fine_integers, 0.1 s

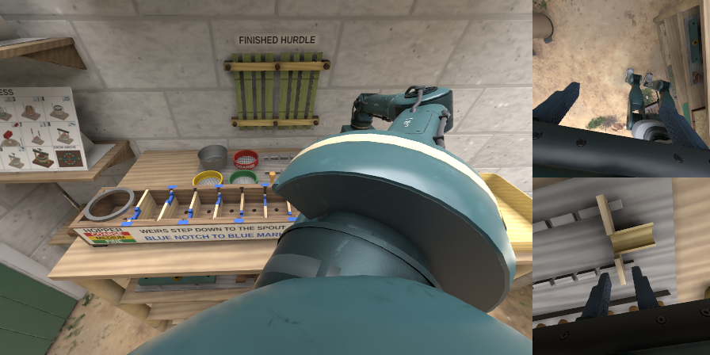R 111 -799 89, -1 0 -100, -84 -54 1, 30. L 347 316 466, 0 0 -100, 0 -100 0, 110. Base. Head -59 42. Camera 72 -72 543, 38 -64 -67, -86 -51 0
11146,-79889,8871,27529,-14970,-109,3000,34718,31593,46637,-31407,-29,-18,11000,0,0,0,-10310,7328

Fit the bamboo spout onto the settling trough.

11159,-79881,8425,27544,-14926,-111,3000,34726,31586,46632,-31404,-27,-15,11000,2,-5,-3,-10307,7328
